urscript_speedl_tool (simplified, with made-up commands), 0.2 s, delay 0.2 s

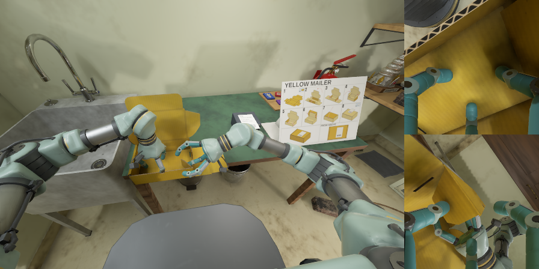R -65 445 312, -88 42 -22, -27 -83 -49, 70, tips 0 -43 146, 37 22 147, -37 22 147. L -189 505 348, -1 100 1, -99 -1 -15, 66, tips 0 46 146, 33 -19 144, -34 -20 145. Base. Head -9 43. Camera 521, 0 69 72, 100 0 0

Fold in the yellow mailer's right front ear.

right: speedl(in_tool([0.011, 0.011, 0.011, -0.01, 0.05, 0.04]), a=5)
right: rq_move(129)
right: set_thumb([0.000, 0.000, 0.000])
right: set_index([0.000, 0.000, 0.000])
right: set_middle([0.000, 0.000, 0.000])
left: speedl(in_tool([0.000, 0.002, 0.000, 0.00, 0.00, 0.00]), a=5)
left: rq_move(118)
left: set_thumb([0.000, 0.000, 0.000])
left: set_index([0.000, 0.000, 0.000])
left: set_middle([0.000, 0.000, 0.000])
set_base([0.000, 0.000, 0.00])
set_head([0.00, 0.00])
